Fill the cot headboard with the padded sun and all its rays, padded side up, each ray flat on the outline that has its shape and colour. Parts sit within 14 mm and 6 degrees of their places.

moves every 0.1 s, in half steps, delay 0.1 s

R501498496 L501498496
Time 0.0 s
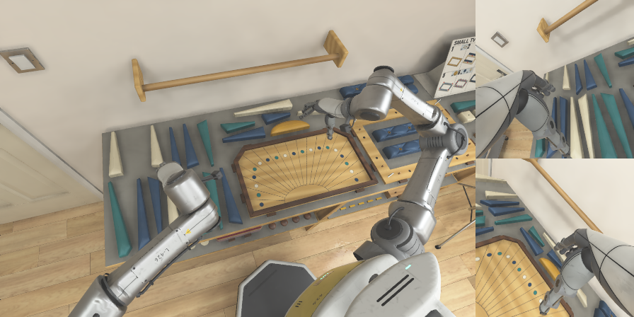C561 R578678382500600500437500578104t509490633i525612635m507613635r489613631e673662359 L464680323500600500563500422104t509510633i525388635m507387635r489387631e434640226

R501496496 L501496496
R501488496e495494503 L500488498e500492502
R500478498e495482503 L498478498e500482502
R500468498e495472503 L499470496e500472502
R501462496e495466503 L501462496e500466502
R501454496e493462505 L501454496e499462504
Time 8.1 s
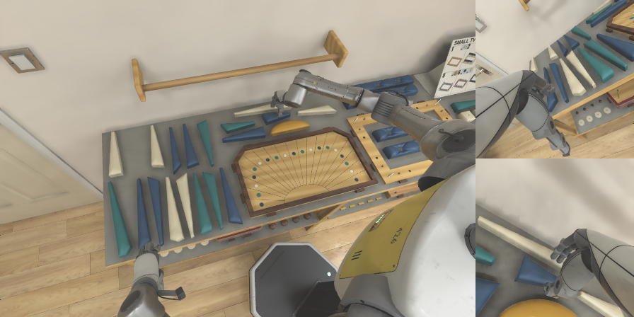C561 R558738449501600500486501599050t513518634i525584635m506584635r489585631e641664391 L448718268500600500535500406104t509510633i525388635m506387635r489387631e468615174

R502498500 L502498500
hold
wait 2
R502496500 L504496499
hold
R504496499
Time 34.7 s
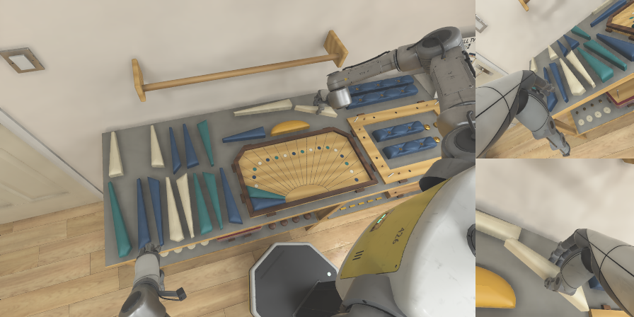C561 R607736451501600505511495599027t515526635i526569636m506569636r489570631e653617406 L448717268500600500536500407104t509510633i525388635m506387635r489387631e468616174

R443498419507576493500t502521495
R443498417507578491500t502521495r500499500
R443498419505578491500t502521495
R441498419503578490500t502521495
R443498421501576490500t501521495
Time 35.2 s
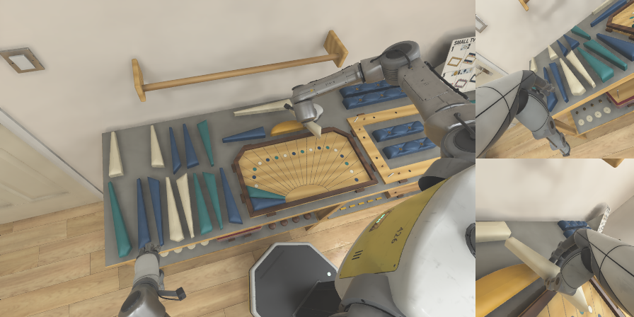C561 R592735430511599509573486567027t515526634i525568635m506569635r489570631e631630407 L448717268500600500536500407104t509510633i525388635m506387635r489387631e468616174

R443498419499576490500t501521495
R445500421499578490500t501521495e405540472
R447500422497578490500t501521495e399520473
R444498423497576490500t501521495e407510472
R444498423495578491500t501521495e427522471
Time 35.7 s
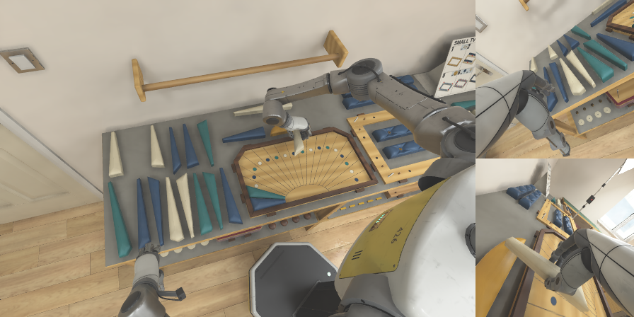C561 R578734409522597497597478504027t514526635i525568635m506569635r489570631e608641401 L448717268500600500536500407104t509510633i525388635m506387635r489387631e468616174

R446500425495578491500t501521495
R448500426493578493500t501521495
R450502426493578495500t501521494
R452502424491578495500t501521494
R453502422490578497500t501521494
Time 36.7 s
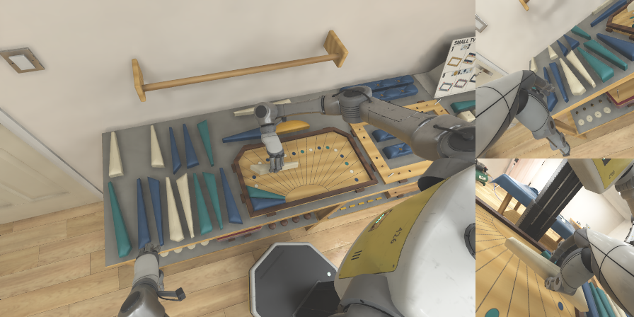C561 R548734368502592461520461410027t515526635i525568635m506569635r489570631e611661392 L448717268500600500536500407104t509510633i525388635m506387635r489387631e468616174

R469500447491554505500t501521495
R477500460493542503500t501521494
R486498472495530503500t501521494
R494500485497516504500t501521494
Rt501521495
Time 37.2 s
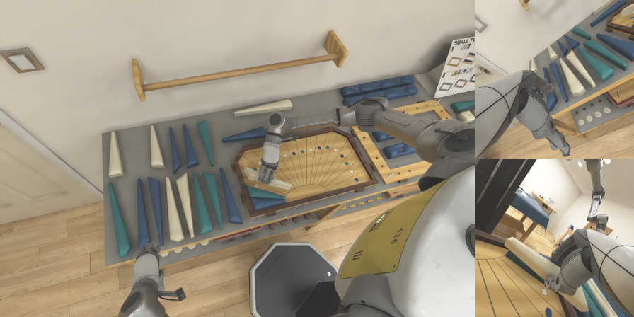C561 R540734355483590459481456412027t515526634i525568635m506569635r489570631e627669389 L448717268500600500536500407104t509510633i525388635m506387635r489387631e468616174

Rt500521495
Rt500521495
Rt500521495
Rt500521494m500494498
Rt500521494
R504500501t500521494
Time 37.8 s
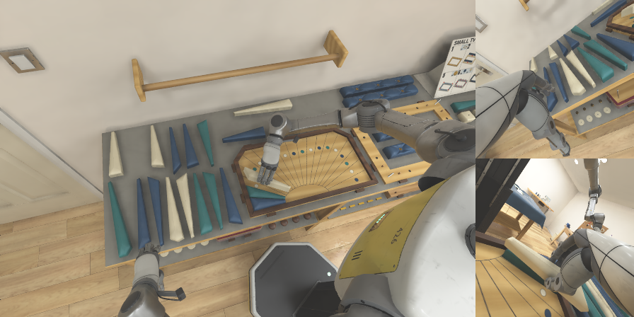C561 R539735355481589459479455413027t514526635i525568635m506569635r489570631e628669388 L448717268500600500536500407104t509510633i525388635m506387635r489387631e468616174

Rt500521495
Rt500521495
Rt500521495
Rt500521495
R504504499t500521495
R507516497496500499500t500521494
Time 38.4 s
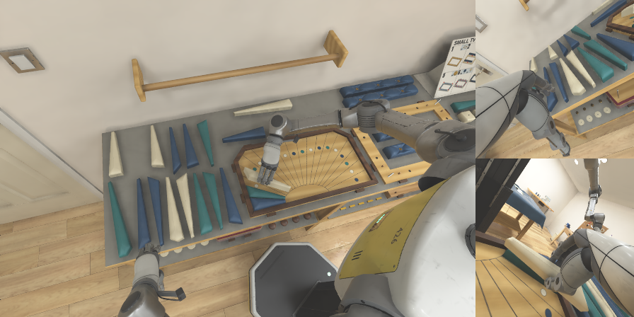C561 R540735355481589459479455413027t515526635i525568635m507569635r489570631e628670388 L448717268500600500536500407104t509510633i525388635m506387635r489387631e468616174

R507528497t500511498i499494499m500497499r500499500
R504536499498502502500t500500499i500499500m500499500r500499500
R502534498t500501500i500499500
R500528498500500500500t500501500m500499500
R500520500t500501500i500500499m500501500r500501500
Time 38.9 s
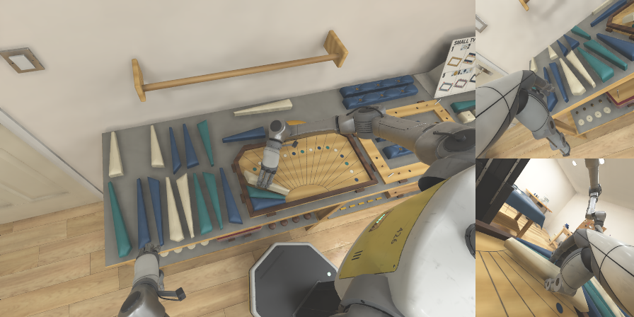C561 R540743354480588457478453414030t514524635i525569636m507570636r489570631e627674385 L448717268500600500536500407104t509510633i525388635m506387635r489387631e468616174

R498512500i500501500r500502500
Rt500498500i500505500m500505500r500505500
R502498500502500500500t499495499i500511499m500509499r500508500
R504498503i500510499m500509499r500508500
R503498505498500502500t500498500i500506500
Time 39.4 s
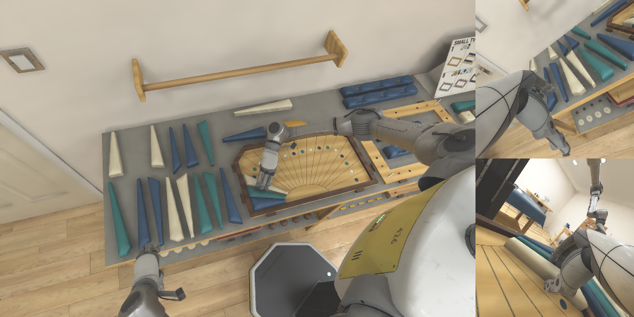C561 R539745354481588457479454414040t514521634i525577635m507577635r489577631e624675383 L448717268500600500536500407104t509510633i525388635m506387635r489387631e468616174

R503496505t500501500m500502500
R502496502498500502500r500501500
R500494498498498502500
R501494496498498502500t500501500
R497494493
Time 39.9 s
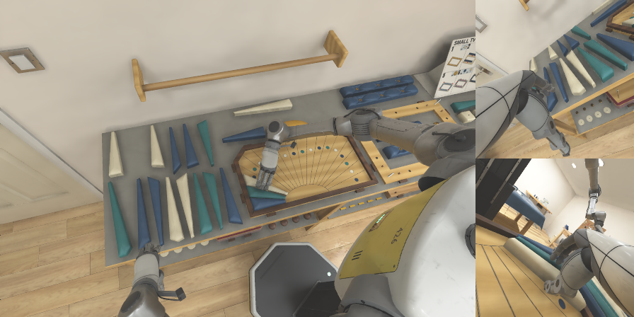C561 R539745355480587455480451415043t514521634i525580635m507580635r489580631e624675383 L448717268500600500536500407104t509510633i525388635m506387635r489387631e468616174

R494496489500500502500
R494496487
R495498491
R497498495
hold
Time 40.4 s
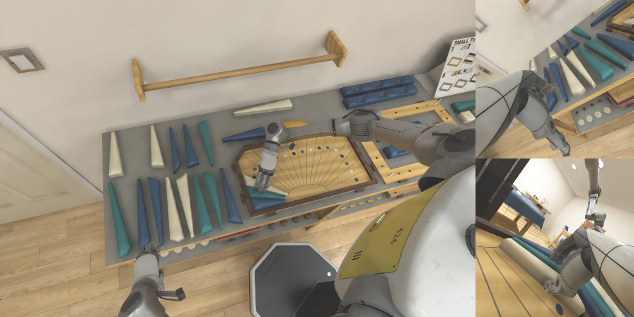C561 R537744352479587455480451415043t514521634i525580635m507580635r489580631e623675383 L448717268500600500536500407104t509510633i525388635m506387635r489387631e468616174

hold
hold
hold
R502488500
R504476501
R504464503
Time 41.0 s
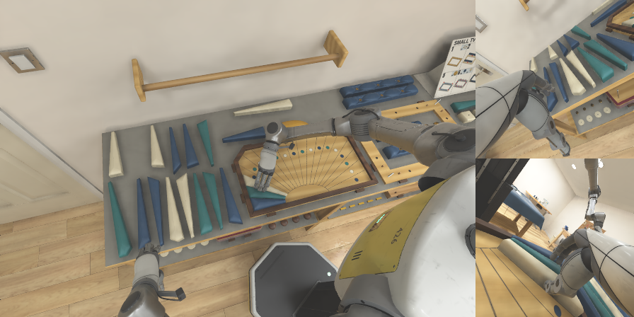C561 R537742352479587455480451415043t514521634i525580635m507580635r489580631e623675383 L448717268500600500536500407104t509510633i525388635m506387635r489387631e468616174

R505456505
R505460505
R504470503
R502484500498500500500
hold
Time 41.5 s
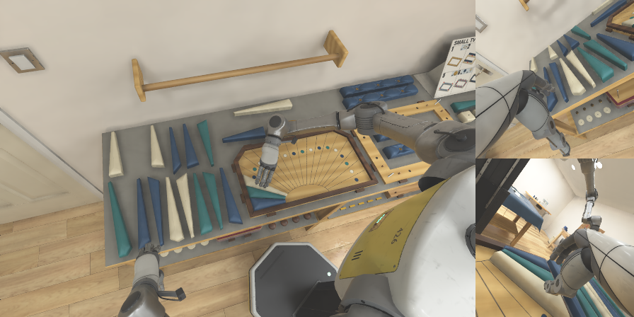C561 R538733353479587455480451415043t514522634i525580635m507580635r489580631e627671387 L448717268500600500536500407104t509510633i525388635m506387635r489387631e468616174

hold
hold
B504505500
B511513500
B519523500
B526532500
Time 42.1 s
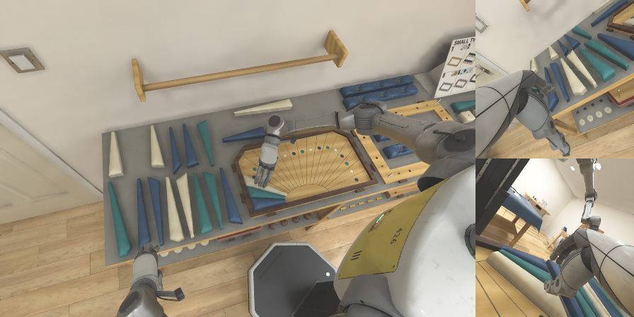C561 R536733353479587454480451415043t514522634i525580635m507580635r489580631e623671387 L446717268499600500536500407104t509510633i525388635m506387635r489387631e465616173

B533540500
R497498495 B537545500
B540549500
B541551500
B540550500
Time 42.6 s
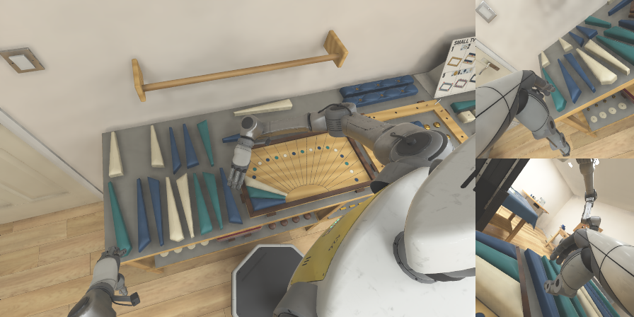C561 R507733350479587455480451415043t514522634i525580635m507580635r489580631e596671383 L417718265500600500536500407104t509510633i525388635m506387635r489387631e437616170

B538547500
B535542500
B530536500
B523528500
B515519500
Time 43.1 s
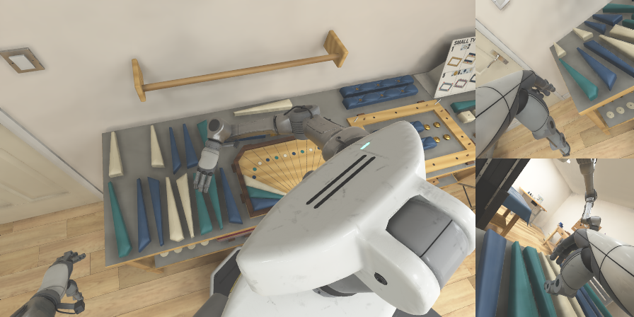C561 R476733346480587455480451415043t514522634i525580635m507580635r489580631e566671380 L387718261500600500536500407104t509510633i525388635m506387635r489387631e407616167

B507509500
hold
hold
hold
hold
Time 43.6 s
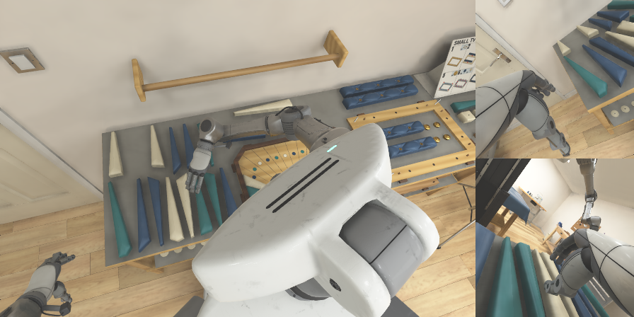C561 R471733345479587455480451415043t514522634i525580635m507580635r489580631e560671379 L381717260500600500536500407104t509510633i525388635m506387635r489387631e401615166

hold
hold
hold
hold
hold
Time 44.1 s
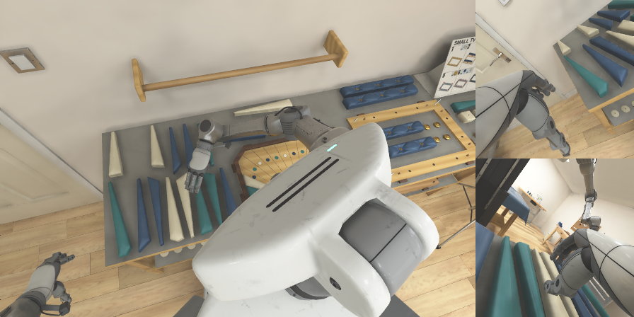C561 R470733345480587455480451415043t514522634i525580635m507580635r489580631e559671379 L381718260500600500536500407104t509510633i525388635m506387635r489387631e401616166

hold
R494500511502508498500
R484500524507516497500
R474500539511526494500
R466502552515536492500
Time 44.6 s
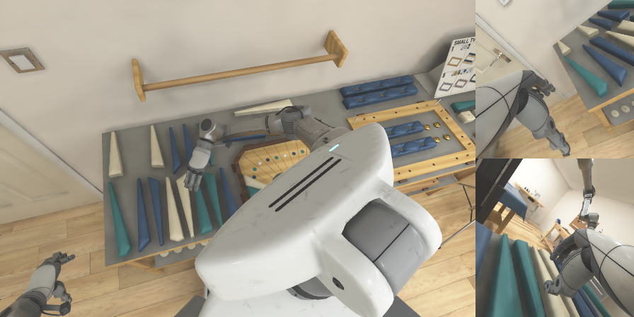C561 R469734348478588458475453416043t514522634i525580635m507580635r489580631e560670379 L381718260500600500536500407104t509510633i525388635m506387635r489387631e401616166

R454504568518548488500i500499500m500499500
R444504581521556483500
R434504590521562479500
R430504593520564477500
R430504593516564476500
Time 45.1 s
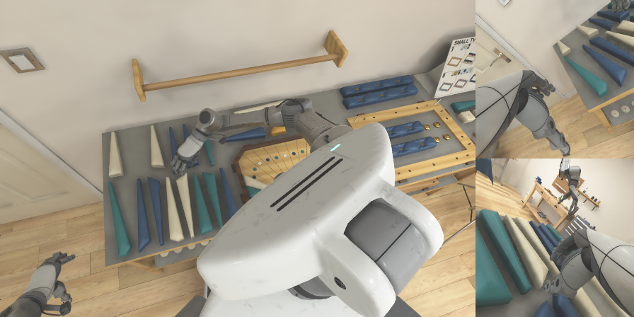C561 R455736367479596482434472430042t514522634i525579635m507579635r489580631e558665383 L381717260500600500536500407104t509510633i525388635m506387635r489387631e401616166

R434504590514560476500t500501500r500499500
R444504579511552479500
R455500562507542483500
R467500548506532487500
R477498533503522490500
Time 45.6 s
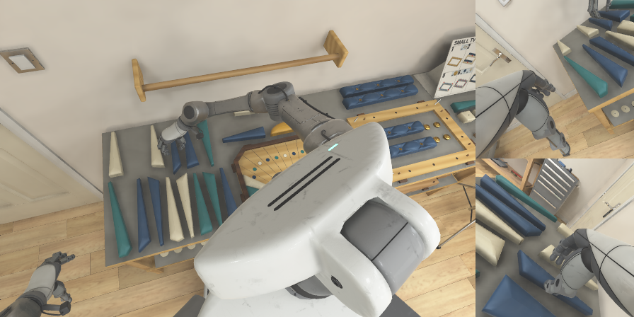C561 R439738390496600498405495469041t514522634i525579635m507579635r489580631e541654388 L381718260500600500536500407104t509510633i525388635m506387635r489387631e401616166

R489498517503512496500
hold
hold
hold
R508510499t500502500i500499500r500499500
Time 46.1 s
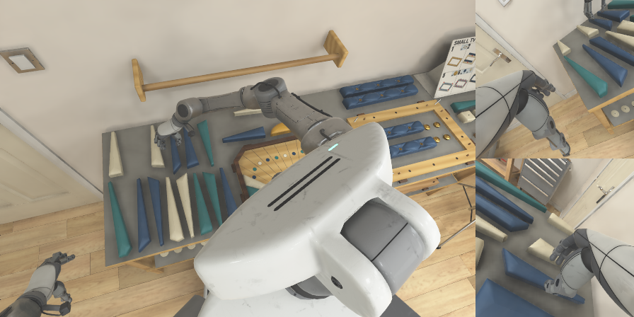C561 R436738395500600500402500480041t514522634i525579635m507579635r489580631e536651388 L381717260500600500536500407104t509510633i525388635m506387635r489387631e401616166

R510524497t500507499i499496500m500499500r500497500
R511538495t500503500i500497500m500497500
R508544497t500502500m500499500r500495500
R506542499t500507499i500496499m500497500r500495500
R504534499t500501500i500497500r500498500
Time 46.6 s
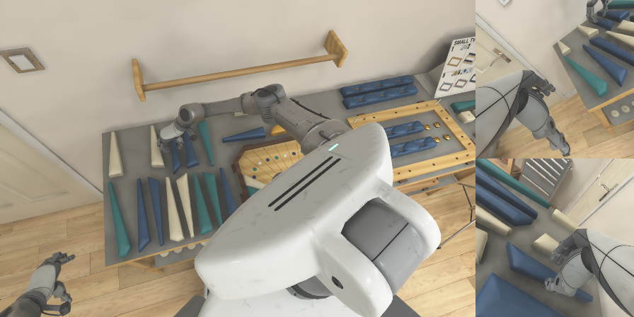C561 R437745394500600500402500479034t515526634i525576635m507577635r489576631e536656385 L381717260500600500536500407104t509510633i525388635m506387635r489387631e401616166

R504520501t500503500i500496500m500496500r500496500
R502508498t499496500i500502500m500496500r500495500
R502500500t500498500i500502500m500496500
Rm500496500r500501500
Rt500499500m500496500
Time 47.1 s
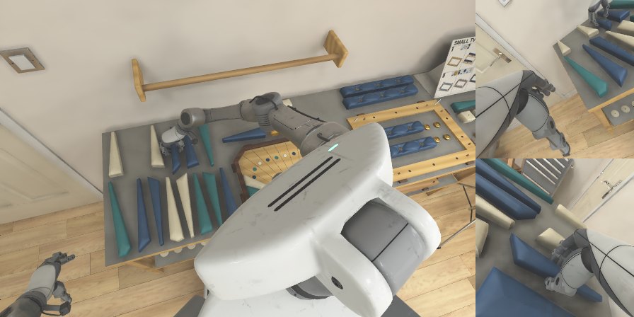C561 R437751394500600500402500479031t515527634i525575635m507572635r489570631e535660382 L381717260500600500536500407104t509510633i525388635m506387635r489387631e401616166

Rm500495500
Rt500502500i500499500m499500500r500499500
Rt501510498i499495499m500499499
R504496501t502518496i499491498m500498498r500497499
Rt501517496i499491498m500495498r500497499
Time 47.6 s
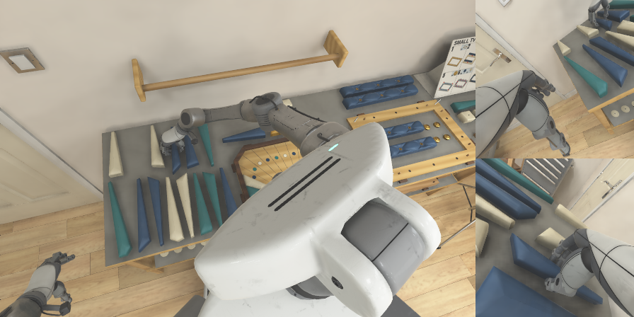C561 R437751394500600500402500479029t515527634i525574635m506570635r489571631e535660382 L381717260500600500536500407104t509510633i525388635m506387635r489387631e401616166

R502496500t501515496i499492498m500492497
Rt500515496m500491497
Rt500515496i500492498
Rt500515496i500492498
R504488499t500516496
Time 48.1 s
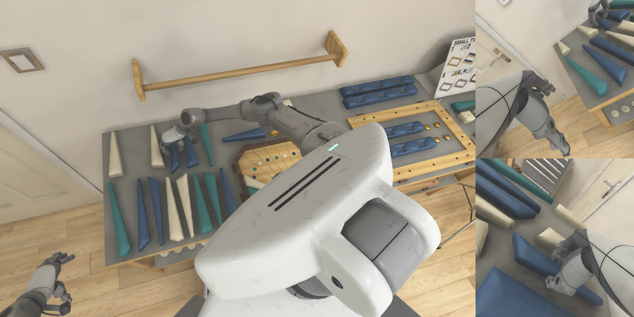C561 R437750394500600500402500479025t515530633i524571635m507570635r489570631e535660382 L381717260500600500536500407104t509510633i525388635m506387635r489387631e401616166

R504474499t500516496
R506454499500496498500t500516496
R511436495500490498500t500516496
R523436493501474496500t500516496
R546458487501450494500t500516496
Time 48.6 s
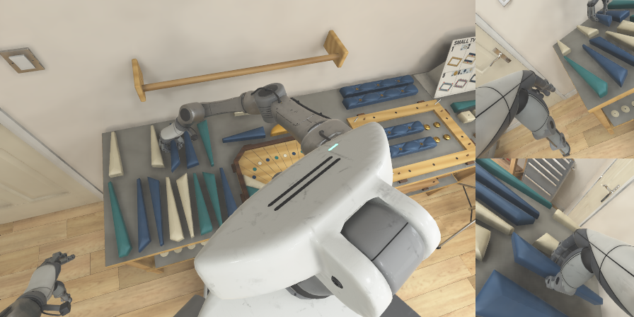C561 R438742394500600501403500476025t515530634i525571635m507570635r489570631e537653387 L381717260500600500536500407104t509510633i525388635m506387635r489387631e401616166

R561478483501432492500t500516495
R568492480503426492500t500516495
R568494480503424492500t500516495
R570494478505422491500t500516496
R570494478505422493500t500516496
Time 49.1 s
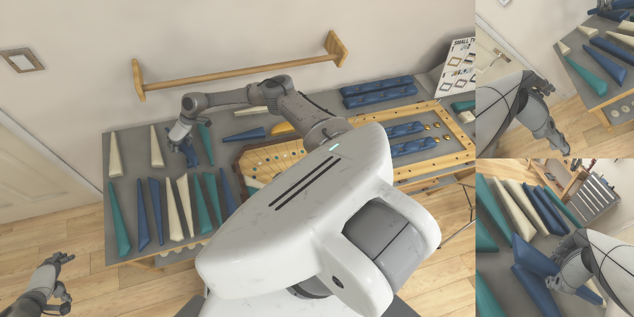C561 R453736390504600506432507427025t515530634i525571635m507570635r489569631e541649390 L381717260500600500536500407104t509510633i525388635m506387635r489387631e401616166

R570496478507422495500t500516496
R572496478507422495500t500516496m499493498
R572494478509422495500t500516496
R572496478508424497500t500516495
R572496478508424499500t500516495
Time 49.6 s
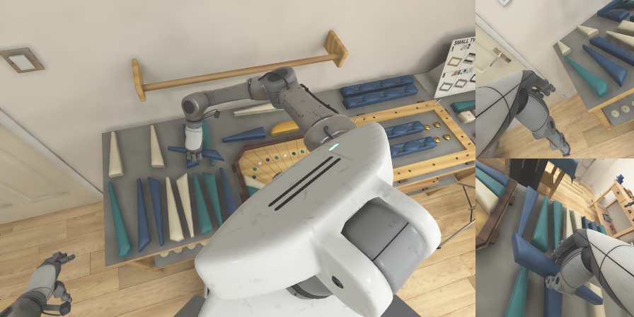C561 R471735384500599516496516401025t515530634i525571635m507570635r489569631e543643393 L381717260500600500536500407104t509510633i525388635m506387635r489387631e401616166

R574496478506422499500t499516495
R574496480506422499500t499516496
R574498480508422501500t499516496
R574498480505422505500t499516496
R573498482505424505500t499516495
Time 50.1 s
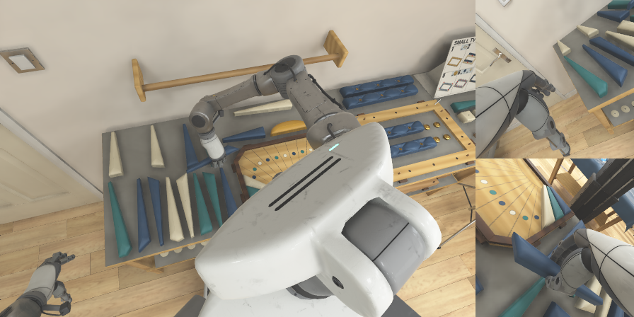C561 R488734379485597519560524424025t515530634i525571635m506570635r489569631e549636397 L381717260500600500536500407104t509510633i525388635m506387635r489387631e401616166

R575498483503424505500t499516495
R573500482503424507500t499516495
R571500482503424507500t499516496
R571500482501424506500t499516496
R571500484499424508500t499516496m500492497
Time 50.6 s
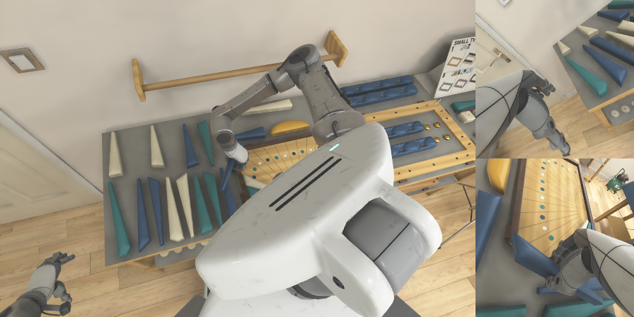C561 R506734374468595507593532481025t515530633i525571635m506570635r489569631e559629399 L381717260500600500536500407104t509510633i525388635m506387635r489387631e401616166

R571500486499424508500t499516495r500499500
R569498486497424508500t499516495
R567498485497424506500t498516495
R565500485495428505500t498516496e540468500
R559500486495434505500t498516496r500498500
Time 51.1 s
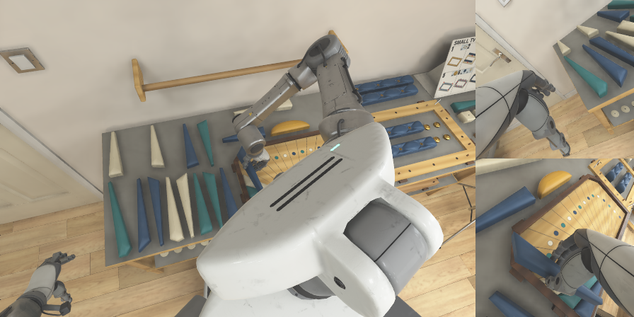C561 R524734369466592481580539545025t515530633i525571635m507570635r489570631e573621400 L381717260500600500536500407104t509510633i525388635m506387635r489387631e401616166

R550498489495444505500t498516496
R540498490495456503500t498516495
R529500492496468501500t498516495r500498499
R519500497498482500500t498516495
Rt498516496
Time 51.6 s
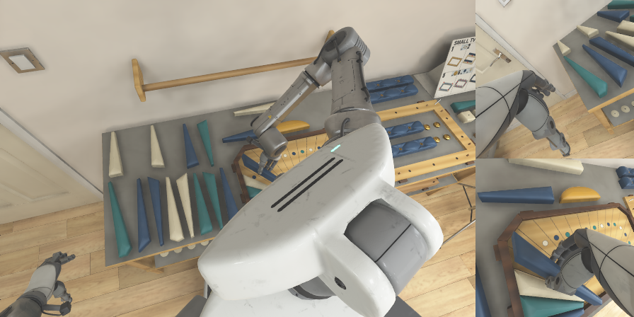C561 R537734365476589462549545575025t515530634i525571635m507570635r489569631e582615399 L381717260500600500536500407104t509510633i525388635m506387635r489387631e401616166

R502498498t498516496
Rt498516495r500499500
Rt498516495
Rt498516495
Rt498516496r500498500
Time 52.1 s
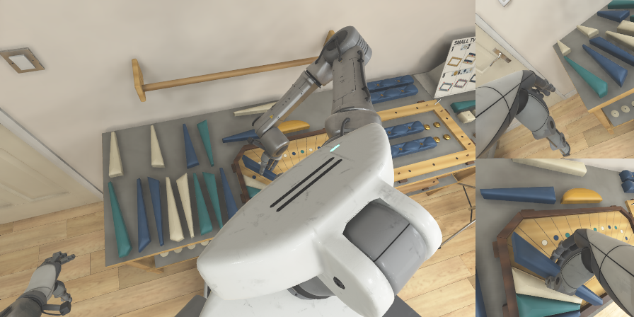C561 R537734365477589461547545576025t515529633i525571635m507569635r489569631e582615399 L381717260500600500536500407104t509510633i525388635m506387635r489387631e401616166

R500500498t498516496
Rt497516496
R502500500t497516495r500497499
R502500500t497516495
Rt497516495
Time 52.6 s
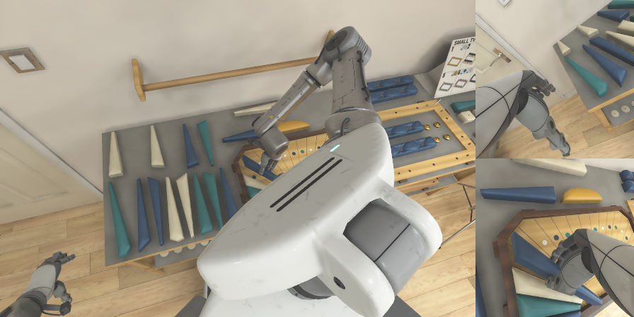C561 R537734365477589461547545576025t515529634i525571635m507569635r489569631e582615399 L381717260500600500536500407104t509510633i525388635m506387635r489387631e401616166

R502502498500498502500t497516495
R503516496502492502500t497516495
R501532496503486505500t497516495
R501540496503488505500t497516496
R500538498t497516496e480530499
